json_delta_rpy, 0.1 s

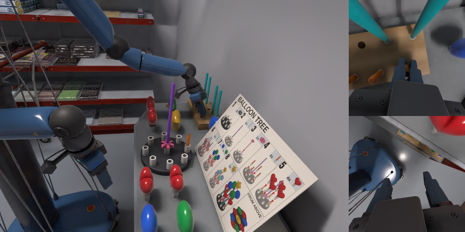R 379 -160 122, 12 18 -98, 86 -51 1, 63. L 657 370 77, 42 -1 -91, -2 -100 0, 11. Base. Camera 644 -562 622, -12 84 -53, 98 17 6

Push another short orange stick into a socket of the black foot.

{"left": {"position": {"x": 0.0, "y": 0.0, "z": 4.8}, "grip": 0.00}}
